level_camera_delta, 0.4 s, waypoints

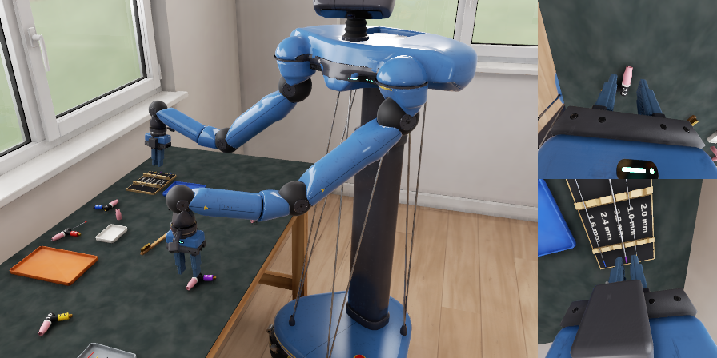R -482 830 1874, -12 99 -9, -94 -8 34, 14. L -246 832 1137, 0 100 0, -94 0 33, 37. Base. Camera 897, -1 44 90, 100 3 0

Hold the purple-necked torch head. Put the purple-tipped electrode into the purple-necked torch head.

R502510503 L500512502
